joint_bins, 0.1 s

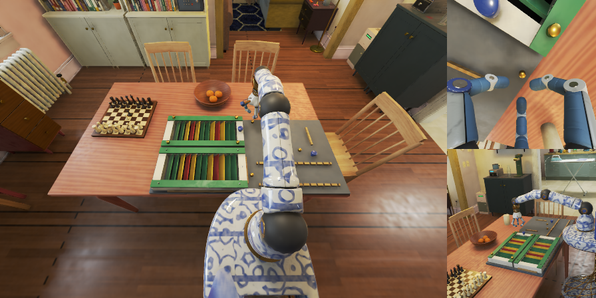R joints 0 67 -5 45 6 69 -4, 696 -26 95, -1 0 -100, 100 -1 -1, 36, tips 0 -30 134, 20 12 133, -21 12 132. Torso joints 522. Base. Head 0 57. Camera 10 151 783, 54 0 -84, 0 -100 0

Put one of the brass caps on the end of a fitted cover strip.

129 134 128 125 128 125 127 53 128 130 128 128 128 128 128 128 128 128 128 128 128 128 128
